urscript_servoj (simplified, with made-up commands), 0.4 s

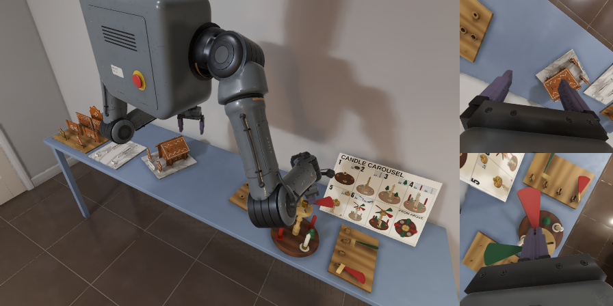R joints -24 33 1 105 -28 -64 -91, 343 -429 1013, 26 -27 -93, -71 -70 0, 3. L joints -20 -5 0 122 -20 -104 46, 310 205 1096, 0 0 -100, -48 88 0, 94. Torso joints 742. Base. Camera -428 -594 1755, 64 49 -59, 62 -78 4
right: servoj([-0.4164, 0.5840, 0.0219, 1.8406, -0.4839, -1.1229, -1.5948])
right: rq_move(248)
left: servoj([-0.3447, -0.0814, -0.0022, 2.1348, -0.3431, -1.8065, 0.8104])
left: rq_move(0)
set_torso([0.742])
set_base([0.000, 0.000, 0.0000])

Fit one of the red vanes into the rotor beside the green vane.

right: servoj([-0.4466, 0.7911, -0.0440, 1.8267, -0.5963, -0.7717, -1.8918])
right: rq_move(255)
left: servoj([-0.3452, -0.0803, -0.0030, 2.1337, -0.3432, -1.8047, 0.8117])
set_base([0.000, 0.000, 0.0002])
